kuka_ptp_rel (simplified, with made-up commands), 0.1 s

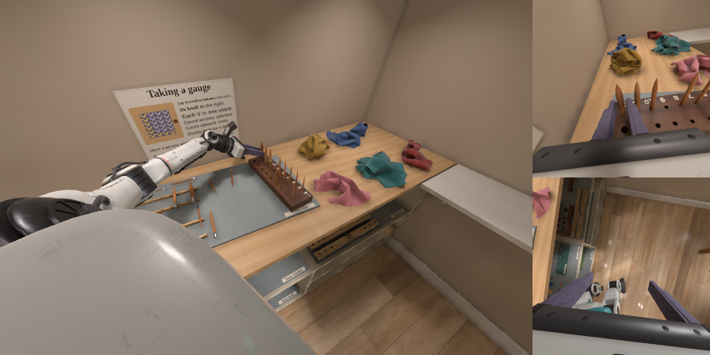R joints 6 114 34 134 -50 91 -109, 274 -280 331, 15 3 -99, -29 -95 -8, 128. L joints 26 58 -18 59 -73 40 -57, 635 551 84, 83 -22 -50, -26 -97 0, 25. Torso joints 387. Base. Head 42 41. Camera 132 57 544, 56 51 -66, 67 -74 0

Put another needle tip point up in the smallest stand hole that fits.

R: PTP_REL {A1 0.06, A2 -0.02, A3 0.02, A4 0.03, A5 0.03, A6 0.03, A7 0.03}
L: PTP_REL {A1 -1.71, A2 1.27, A3 0.74, A4 1.62, A5 0.79, A6 -0.30, A7 0.53}
